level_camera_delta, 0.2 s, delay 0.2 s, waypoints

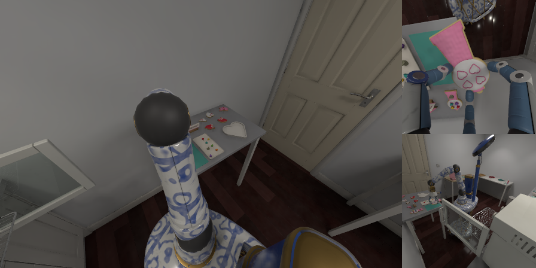R -147 554 473, -1 100 0, -100 -1 6, 71, tips 0 -42 146, 41 23 147, -35 22 146. Base. Head -58 43. Camera 677, 0 68 74, 100 0 0

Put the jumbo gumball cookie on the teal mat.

R560540570501523499485t501507499i485490497m507500499 B500500499
